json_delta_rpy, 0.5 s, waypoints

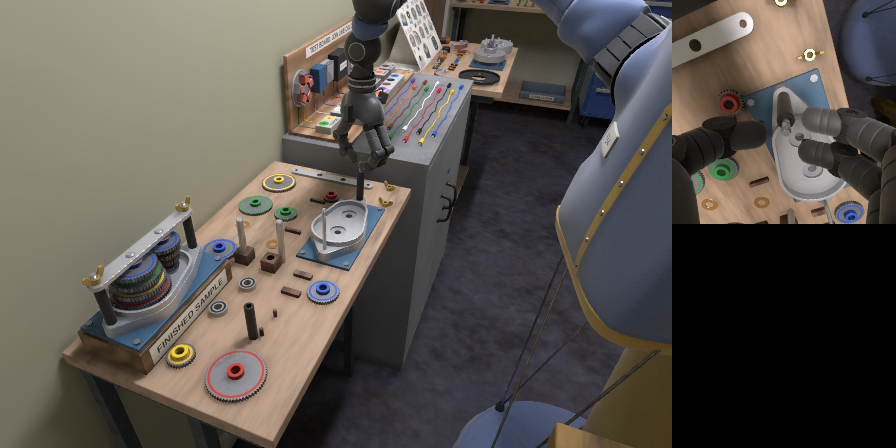R 595 -250 129, -1 3 -100, -80 59 3, 26, tips 0 -25 159, 15 23 160, -15 23 160. Base. Camera 468 725 656, 15 -80 -58, -98 -19 0

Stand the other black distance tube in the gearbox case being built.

{"arm": {"position": {"x": 17.8, "y": 56.4, "z": 38.4}, "rotation": {"roll": -0.1, "pitch": 0.2, "yaw": 0.0}, "thumb": {"thumb_x": 0.0, "thumb_y": -0.2, "thumb_z": 0.0}, "index": {"index_x": 0.0, "index_y": 0.1, "index_z": -0.1}, "middle": {"middle_x": 0.0, "middle_y": 0.1, "middle_z": -0.1}}, "base": {"forward": -0.3, "left": 0.1, "turn_left": 0.0}}
